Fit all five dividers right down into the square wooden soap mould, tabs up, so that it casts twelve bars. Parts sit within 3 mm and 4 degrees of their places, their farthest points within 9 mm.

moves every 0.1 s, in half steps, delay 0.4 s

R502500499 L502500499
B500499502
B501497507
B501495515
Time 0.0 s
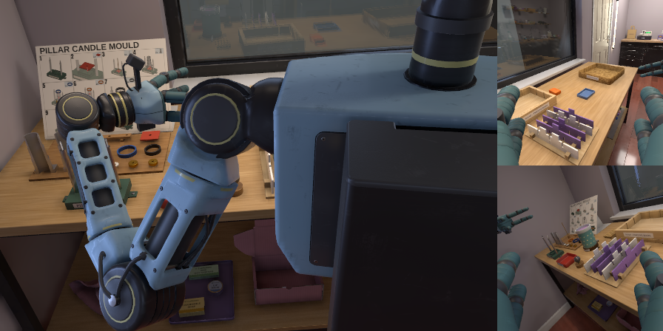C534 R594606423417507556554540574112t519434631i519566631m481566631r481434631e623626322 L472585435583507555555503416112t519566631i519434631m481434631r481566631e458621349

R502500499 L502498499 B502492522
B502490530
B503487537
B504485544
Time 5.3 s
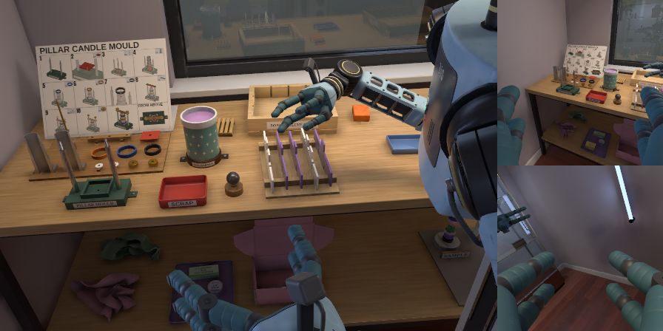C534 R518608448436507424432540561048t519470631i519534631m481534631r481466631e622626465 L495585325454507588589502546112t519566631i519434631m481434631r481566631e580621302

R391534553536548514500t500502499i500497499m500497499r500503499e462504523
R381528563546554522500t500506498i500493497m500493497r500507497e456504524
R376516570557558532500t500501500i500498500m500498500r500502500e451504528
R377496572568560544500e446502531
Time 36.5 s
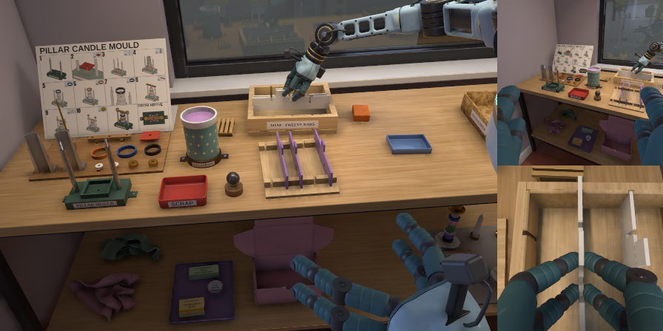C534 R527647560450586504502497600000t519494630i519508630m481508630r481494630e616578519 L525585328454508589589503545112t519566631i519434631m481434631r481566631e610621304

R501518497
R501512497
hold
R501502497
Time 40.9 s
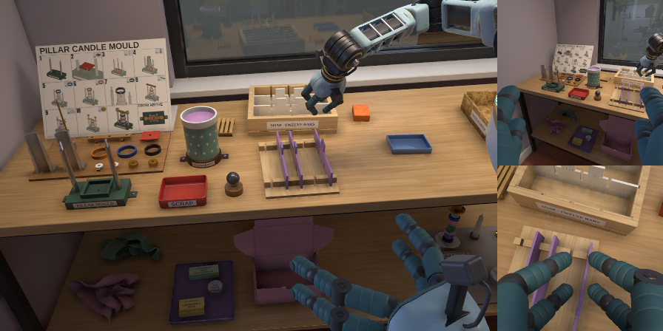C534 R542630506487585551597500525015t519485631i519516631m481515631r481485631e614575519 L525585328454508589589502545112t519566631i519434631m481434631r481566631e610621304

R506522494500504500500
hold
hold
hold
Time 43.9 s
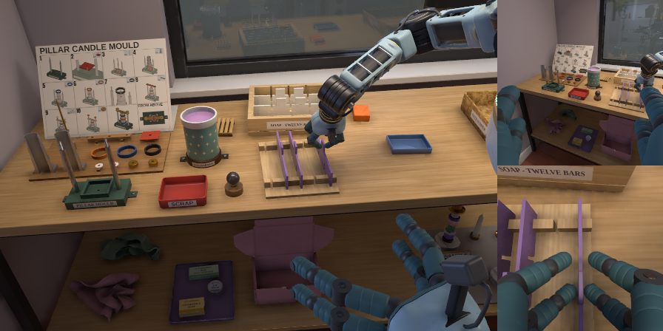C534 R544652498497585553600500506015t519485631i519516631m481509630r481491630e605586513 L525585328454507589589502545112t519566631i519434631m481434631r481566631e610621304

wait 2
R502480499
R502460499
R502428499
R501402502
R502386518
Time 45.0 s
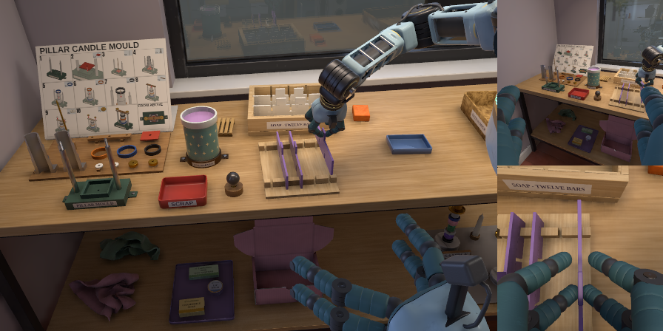C534 R544640498497585553600500506015t519485631i519516631m481508629r481492629e605583515 L525585328455507589589502545112t519566631i519434631m481434631r481566631e610621304

R500480644504506499500
R500488649
R500490649506506501500
R500492649
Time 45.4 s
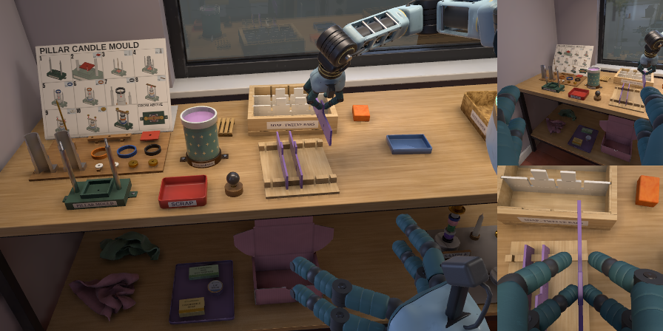C534 R544626510498584554600500505015t519485631i519516631m481508629r481492629e610576518 L525585328455507589589502545112t519566631i519434631m481434631r481566631e610621304

R500492649506504501500
R500496649506504501500
R501500646506504501500e493492500
R500510634506504501500
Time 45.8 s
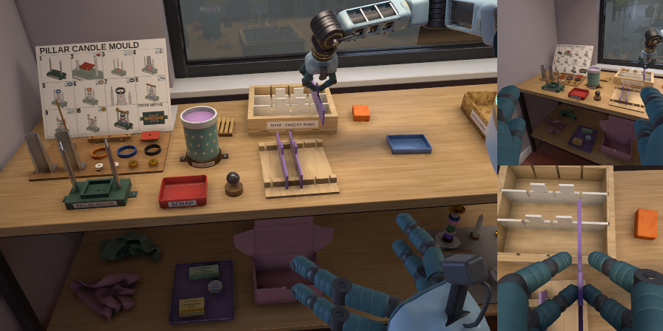C534 R543624534500584555600499501015t519485631i519516631m481508629r481492629e617573519 L525585328455507589589502545112t519566631i519434631m481434631r481566631e609621304

R500520615
R500530579504502502500
R501534548
R502526521
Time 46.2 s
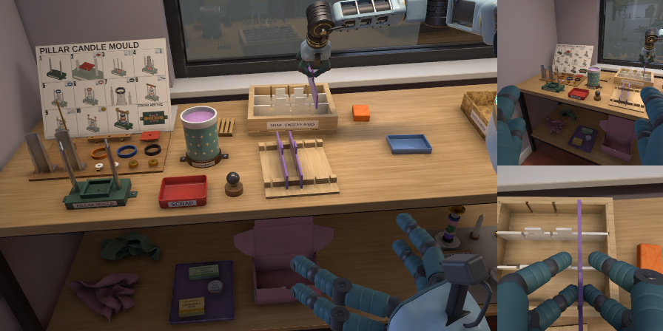C534 R543624558502583556600499499015t519485631i519516631m481508629r481492629e618572520 L525585328454508589589502545112t519566631i519434631m481434631r481566631e610621304

R502514506503500501500
hold
hold
hold
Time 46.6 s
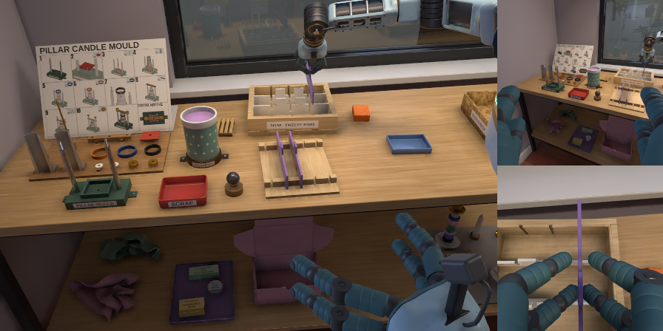C534 R543628571502582557600499497015t519485631i519516631m481508629r481492629e615573519 L525585328454508589589503545112t519566631i519434631m481434631r481566631e609621304

hold
hold
R501498497
hold
hold
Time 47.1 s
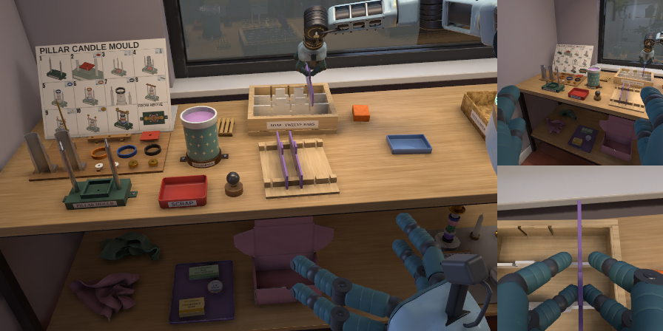C534 R543629571502581558600500497015t519485631i519516631m481508629r481492629e615573519 L525585328454508589589503545112t519566631i519434631m481434631r481566631e610621304

R502502499
R503506501
R503516501
R502522499
R502524499
R502522499
R503518498
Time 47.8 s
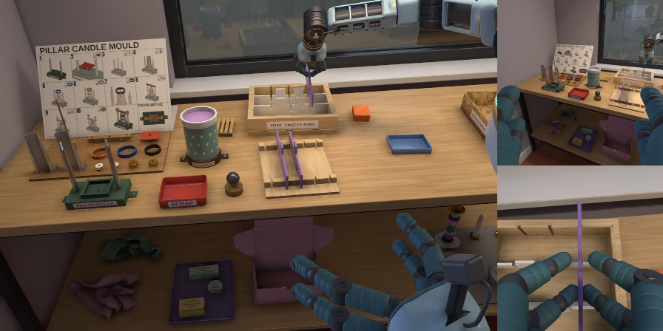C534 R543630572502581558600500497015t519485631i519516631m481508629r481492629e615574519 L525585328454508589589503545112t519566631i519434631m481434631r481566631e609621304

R502516496
R501514497
R501514497
R502512496
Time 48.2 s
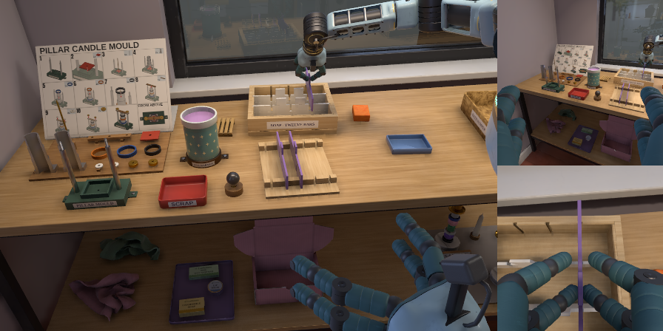C534 R543634572502581558600500497015t519485631i519516631m481508629r481492629e614575519 L525585328455508589589503545112t519566631i519434631m481434631r481566631e609621304

R503512493
R503510493499500498500
R502508496497500499500
R502508499
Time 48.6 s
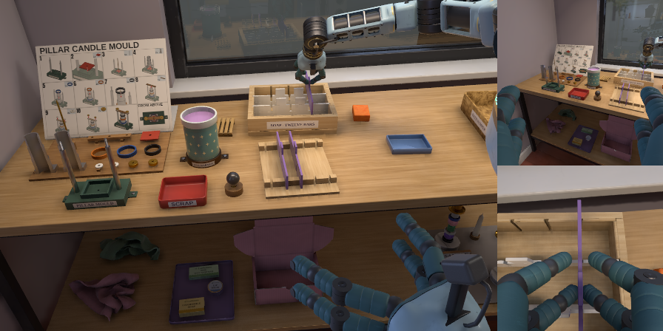C534 R543637571502581558600500497015t519485631i519516631m481508629r481492629e614575519 L525585328454508589589503545112t519566631i519434631m481434631r481566631e610621304

R501508502496500501500
hold
hold
hold
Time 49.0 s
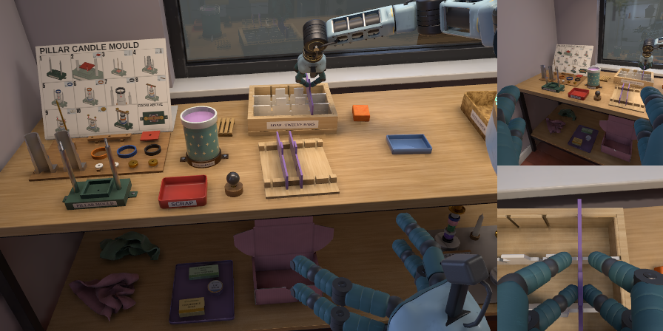C534 R543639571502582557600499497015t519485631i519516631m481508629r481492629e613576518 L525585328454508589589503545112t519566631i519434631m481434631r481566631e610621304

hold
R503506501497500499500
R502514503496500501500
R502522503
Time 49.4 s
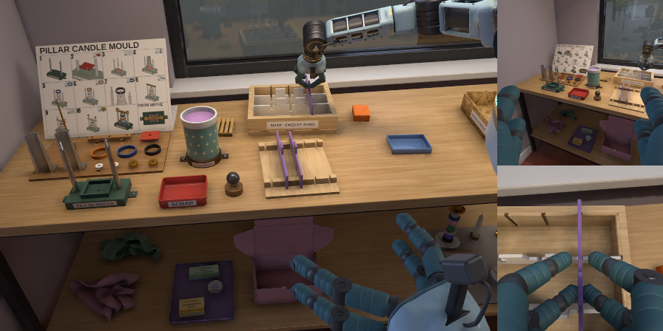C534 R543640571502583556600499497015t519485631i519516631m481508629r481492629e613576518 L525585328455508589589503545112t519566631i519434631m481434631r481566631e610621304

R501524502
R502526499
R502526499
R502524499
R502522499
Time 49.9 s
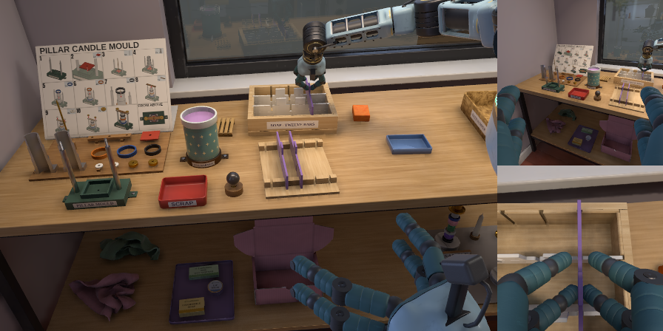C534 R543642572502584554600499497015t519485631i519516631m481508629r481492629e612577518 L525585328454508589589503545112t519566631i519434631m481434631r481566631e610621304

R501518497
R502514499
hold
R502502499
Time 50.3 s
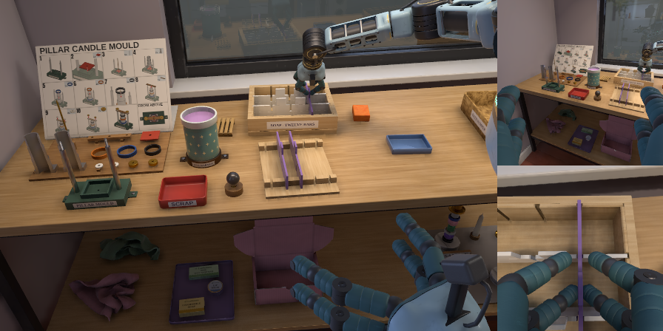C534 R543647572502584554600499497015t519485631i519516631m481508629r481492629e611579517 L525585328454508589589503545112t519566631i519434631m481434631r481566631e610621304

hold
hold
Rm500502499r500498499
Rm500508499r500492499
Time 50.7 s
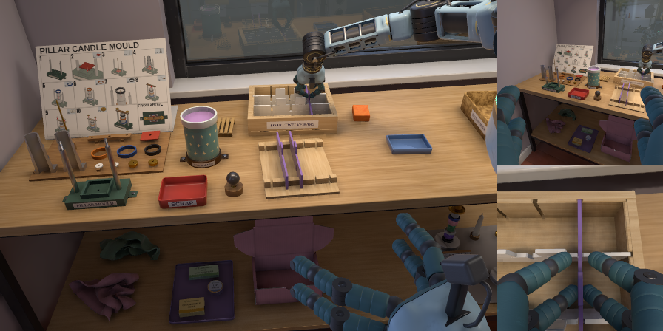C534 R543649572502584554600499497015t519485631i519516631m481508629r481492629e610580517 L525585328455508589589503545112t519566631i519434631m481434631r481566631e610621304

hold
Rm500508499r500492499
Rm500502501r500498501
Rm500499502r500501502
Rm500497502r500503502
Rm500498502r500502502
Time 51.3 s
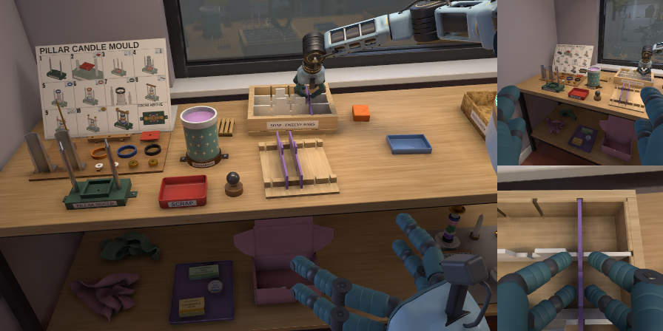C534 R543649572502584554600499497015t519485631i519516631m481513628r481487628e610580517 L525585328454508589589502545112t519566631i519434631m481434631r481566631e609621304

hold
hold
hold
R502482499
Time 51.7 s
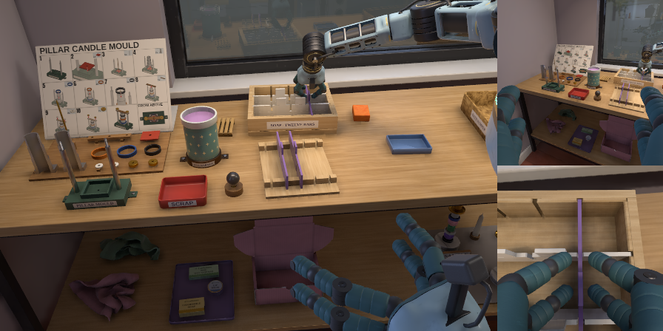C534 R543649572502584554600499497015t519485631i519516631m481515630r481485629e610580517 L525585328454508589589503545112t519566631i519434631m481434631r481566631e609621304

R501462497
R501436490
R496420476
R488424443500498500500
R480436408
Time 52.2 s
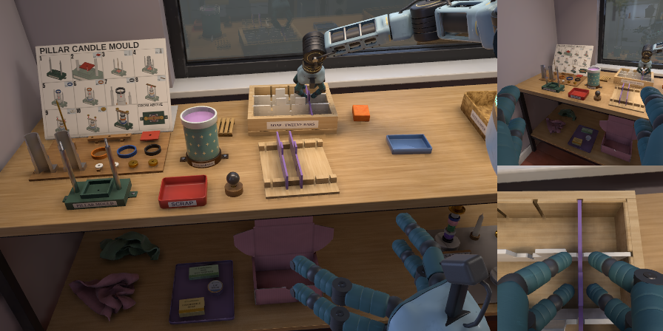C534 R543648572502584554600499497015t519485631i519516631m481514631r481486631e610580517 L525585328455508589589502545112t519566631i519434631m481434631r481566631e610621304

R475458382499496498500
R470472369
R470484364497496499500
R467488361498496501500
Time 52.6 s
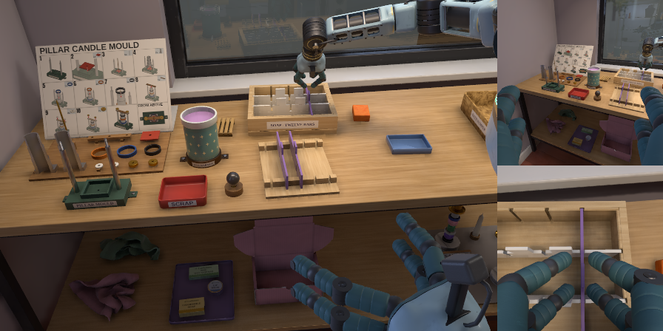C534 R542637567501584554600500498015t519485631i519516631m481514631r481486631e613576518 L525585328455508589589503545112t519566631i519434631m481434631r481566631e610621304

R469490362498496501500
R469492360498496501500
R469492360497496499500e445506482
R469494360497496499500
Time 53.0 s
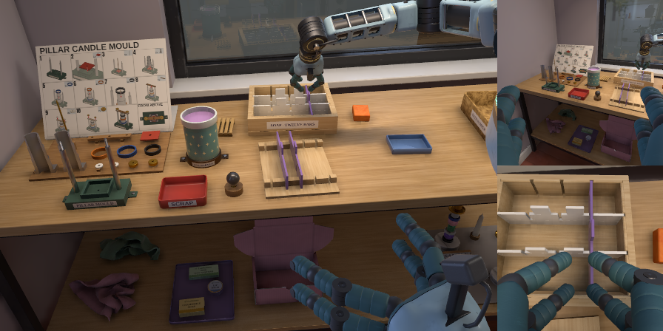C534 R537632547500584554600500500015t519485631i519516631m481514631r481486631e613575518 L525585328454508589589502545112t519566631i519434631m481434631r481566631e609621304

R467496361499496498500
R468500365499496498500
R472512379500496500500
R478522399498496501500
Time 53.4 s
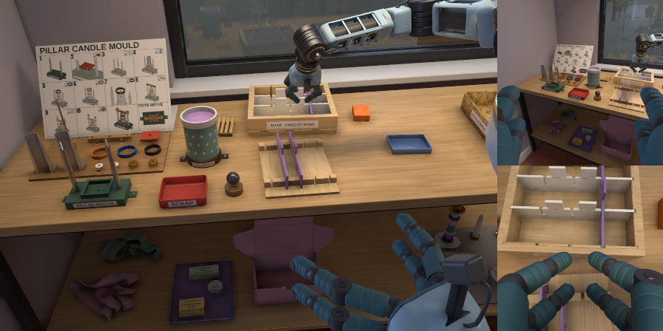C534 R531631525498584554600500503015t519485631i519516631m481514631r481486631e607577516 L525585328454508589589503545112t519566631i519434631m481434631r481566631e609621304

R488532431
R495534460
R499526484
hold
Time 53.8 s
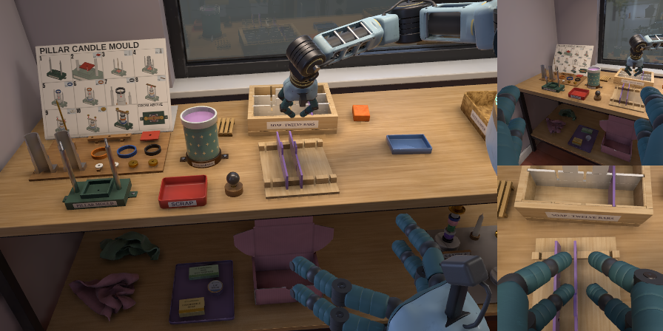C534 R526631504498584554600500505015t519485631i519516631m481514631r481486631e596579511 L525585328454508589589502545112t519566631i519434631m481434631r481566631e610621304

hold
hold
hold
hold
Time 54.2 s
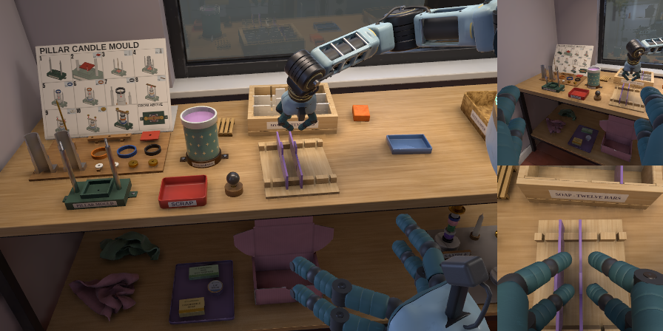C534 R525636497497585553600500506015t519485631i519516631m481514631r481486631e591582508 L525585328454507589589502545112t519566631i519434631m481434631r481566631e610621304

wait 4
R503510501
R503524501
R503542501
R503556501
R503560501
R503558501
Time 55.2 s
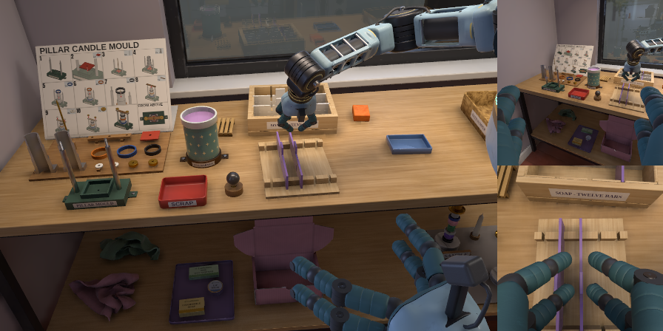C534 R525637497497585553600500506015t519485631i519516631m481514631r481486631e591582508 L525585328455507589589502545112t519566631i519434631m481434631r481566631e610621304

R503546501500500500500
R504534499
R503520501
hold
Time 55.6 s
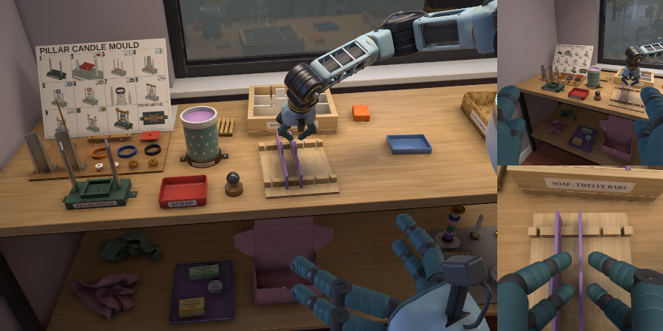C534 R525645497497585553600500506015t519485631i519516631m481514631r481486631e591585507 L525585328454507589589502545112t519566631i519434631m481434631r481566631e610621304

hold
hold
hold
Rm500486495r500514495
